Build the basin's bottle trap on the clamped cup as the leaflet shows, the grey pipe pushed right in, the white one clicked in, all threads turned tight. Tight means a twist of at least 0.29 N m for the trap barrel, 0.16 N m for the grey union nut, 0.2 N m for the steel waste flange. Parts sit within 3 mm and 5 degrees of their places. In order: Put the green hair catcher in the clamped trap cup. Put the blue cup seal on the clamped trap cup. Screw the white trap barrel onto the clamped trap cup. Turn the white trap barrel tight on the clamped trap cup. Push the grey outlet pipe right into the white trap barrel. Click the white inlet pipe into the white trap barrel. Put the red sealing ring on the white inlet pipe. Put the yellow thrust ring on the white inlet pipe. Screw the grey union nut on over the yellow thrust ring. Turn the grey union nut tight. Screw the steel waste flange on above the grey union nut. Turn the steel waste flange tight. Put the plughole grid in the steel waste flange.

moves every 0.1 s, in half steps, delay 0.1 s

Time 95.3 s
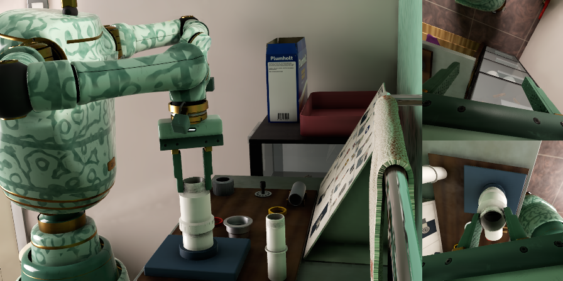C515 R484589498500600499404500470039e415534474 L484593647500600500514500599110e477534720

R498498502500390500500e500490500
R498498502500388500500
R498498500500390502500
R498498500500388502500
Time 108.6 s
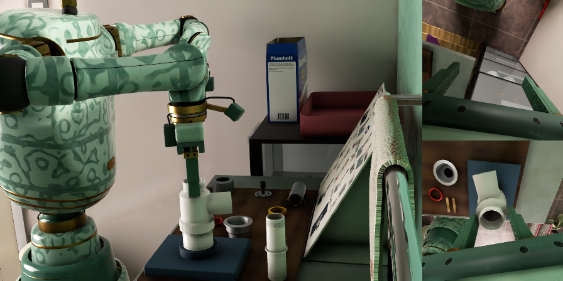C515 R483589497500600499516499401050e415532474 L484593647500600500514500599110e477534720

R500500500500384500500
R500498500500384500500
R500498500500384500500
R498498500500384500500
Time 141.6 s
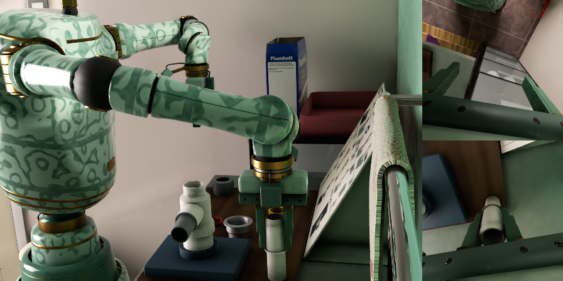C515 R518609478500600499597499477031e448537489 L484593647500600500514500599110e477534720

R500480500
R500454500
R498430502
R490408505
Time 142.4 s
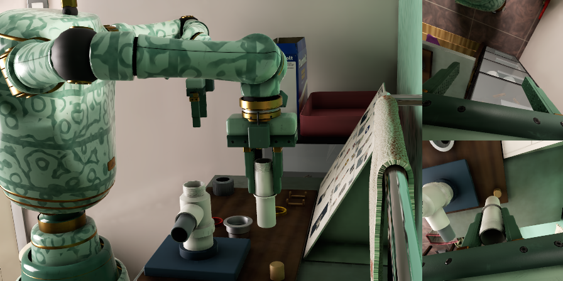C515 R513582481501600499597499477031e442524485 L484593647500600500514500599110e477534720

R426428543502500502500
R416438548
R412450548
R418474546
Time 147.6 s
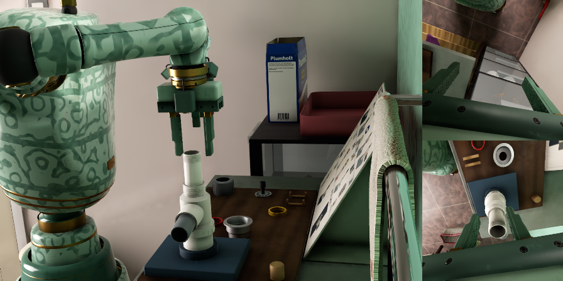C515 R485575506500600500597500477046e419522476 L484593647500600500514500599110e477534720

R511572577
R511576575
R511576571
R511578571
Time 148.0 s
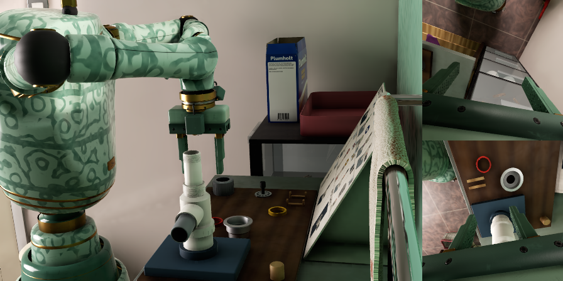C515 R488590522500600499597500477058e430524479 L484593647500600500514500599110e477534720

R510578567
R508574560
R506568548
R505550532502500500500
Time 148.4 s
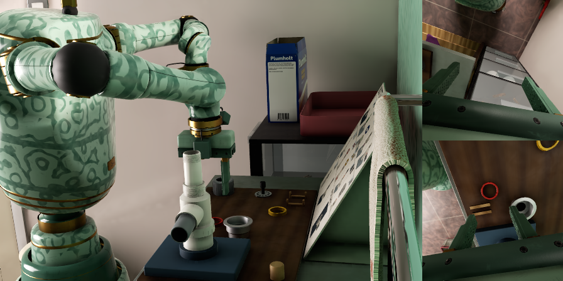C515 R490608537500600499597500477058e445533487 L484593647500600500514500599110e477534720

R501530516
R499514506
hold
hold
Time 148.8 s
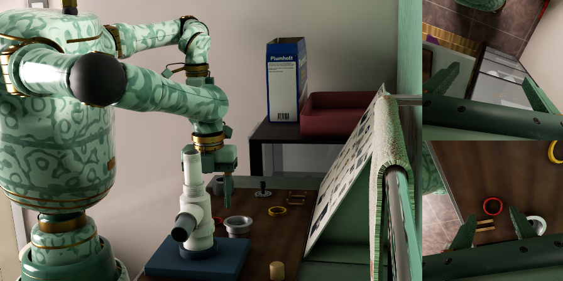C515 R491614540500600500597500477058e447535488 L484593647500600500514500599110e477534720

hold
R500508500
R500520500
R500536500
R500542500
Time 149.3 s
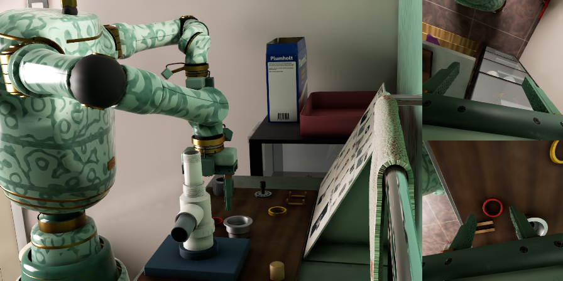C515 R491617540500600500597500477058e448537489 L484593647500600500514500599110e477534720

R500536500e506510503
R500520500
R500508500
hold
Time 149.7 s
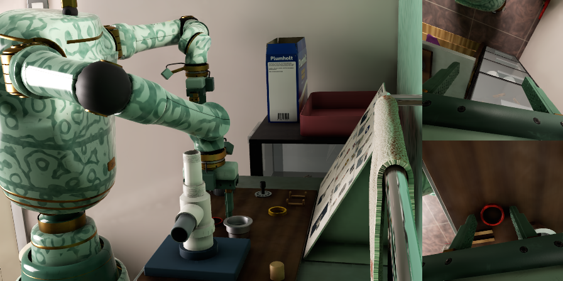C515 R491624540500600500597500477058e449539490 L484593647500600500514500599110e477534720

hold
hold
R498498500500500500474
hold
hold
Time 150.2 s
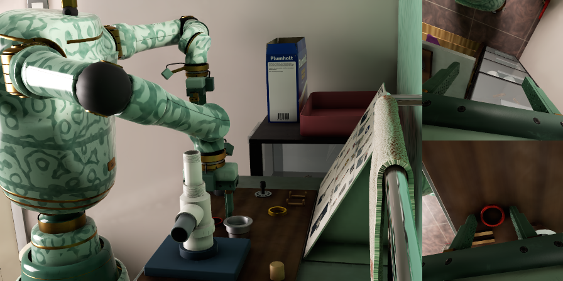C515 R491624540500600500597500477043e449539490 L484593647500600500514500599110e477534720

hold
R500494500
R500484500
R500460500500500500490
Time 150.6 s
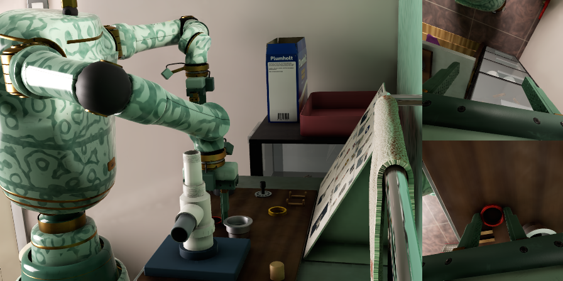C515 R491623540500600500597500477039e449539489 L484593647500600500514500599110e477534720

R500430496
R497408490
R494396482500500500500
R496392474
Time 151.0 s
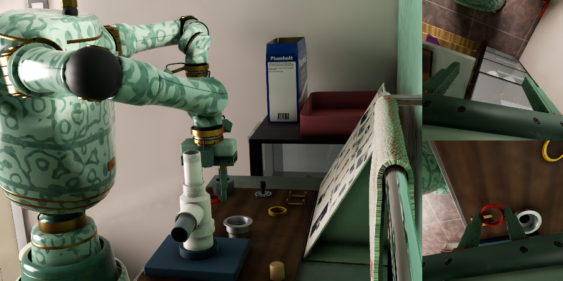C515 R491607539500600500597500477039e446532487 L484593647500600500514500599110e477534720

R493394465
R492398457
R491402447
R490408437
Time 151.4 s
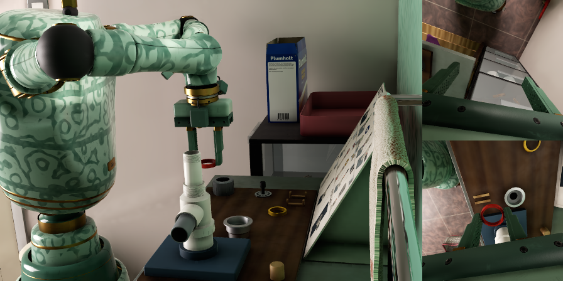C515 R489585531501600500597499477039e437522483 L484593647500600500514500599110e477534720

R487414427
R484426417
R483440407
R485464407
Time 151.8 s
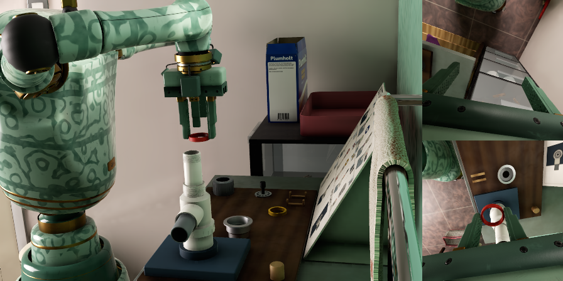C515 R486568515501600501597499477039e425518479 L484593647500600500514500599110e477534720

R486490413
R488510435
R492518459
R496516480
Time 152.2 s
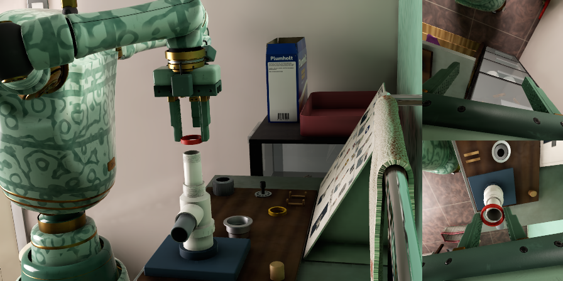C515 R484566499500600501597500477039e416520476 L484593647500600500514500599110e477534720

hold
hold
hold
R500500500498504500500
R500502500498514500500e502494502
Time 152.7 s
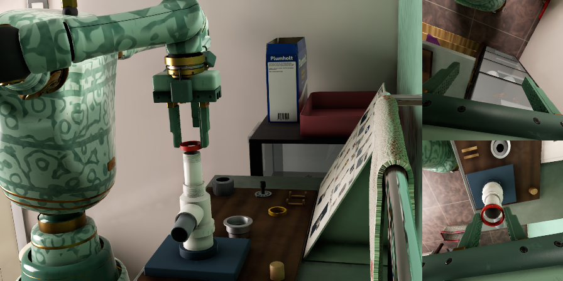C515 R484568498500600500597500477039e415521475 L484593647500600500514500599110e477534720

R498506500500540500500
R498512500500564498500
R498522500500576498500
R500530498500576500500
